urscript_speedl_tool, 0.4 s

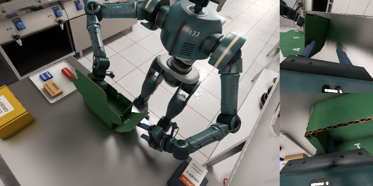R -161 777 539, -24 92 -32, 75 -3 -66, 9. L 101 723 327, -66 50 56, 38 87 -33, 70. Base. Camera 806, 10 79 60, 99 -13 0

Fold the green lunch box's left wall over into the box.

speedl(in_tool([0.000, 0.000, 0.000, 0.01, -0.01, 0.00]), a=5) # right
rq_move(254) # right
speedl(in_tool([0.000, -0.098, 0.084, 0.05, 0.00, 0.00]), a=5) # left
rq_move(53) # left
set_base([0.000, 0.000, 0.000])
